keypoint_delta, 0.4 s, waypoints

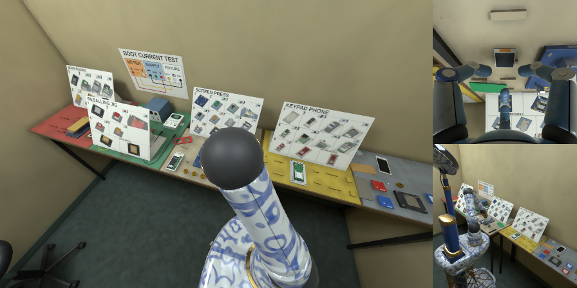R 72 685 411, 13 92 37, -66 -20 73, 49, tips 0 -33 134, 28 16 134, -28 16 134. Base. Camera 726, 0 77 64, 100 0 0

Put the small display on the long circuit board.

R502529502496499506503498500t500500500i500500500m500500500 B500500500
